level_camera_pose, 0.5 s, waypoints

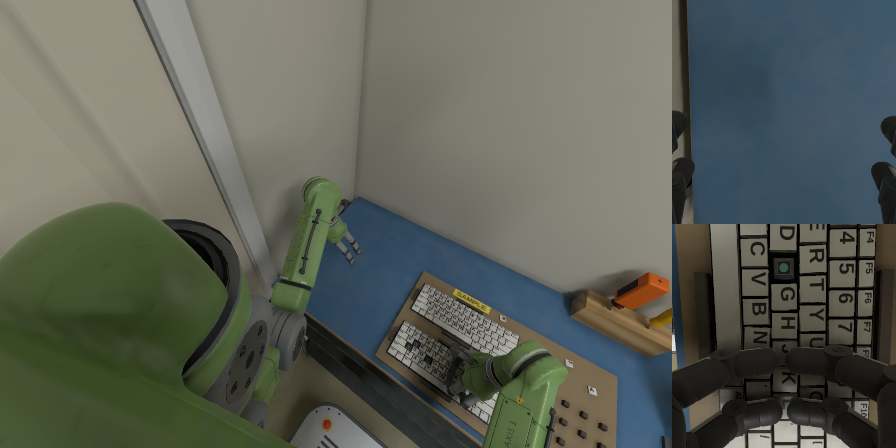R 307 769 143, -19 97 13, 58 1 81, 3, tips 18 -10 129, 18 9 129, -18 9 129, -18 -9 129. L -5 657 486, 12 98 17, 81 0 -58, 126, tips 18 74 147, 18 -74 147, -18 -74 147, -18 74 147. Base. Camera 791, 0 75 66, 100 0 0
R577692286481597513558501581003t500500500i500500500m500500500r500500500 L499664372512598517581500442126t500500500i500500500m500500500r500500500 B500500500

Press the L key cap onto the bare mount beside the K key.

R577695286481597513558501581003t500500502i500502502m500501502r500498502 L499664371511598517581500442126 B499500500
